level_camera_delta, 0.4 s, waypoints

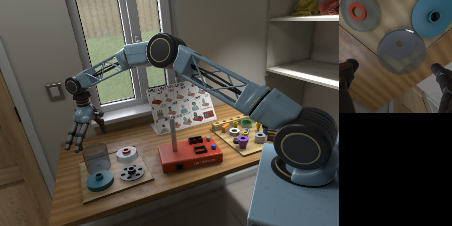R -436 527 996, -1 100 0, -44 0 -90, 144, tips 0 -85 176, 30 125 157, 0 82 179, -30 125 157. Base. Camera 699, -4 40 92, 99 10 0

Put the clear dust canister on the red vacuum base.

R503501485500500500499t500500501i500500500m500500500r500500500 B500500500
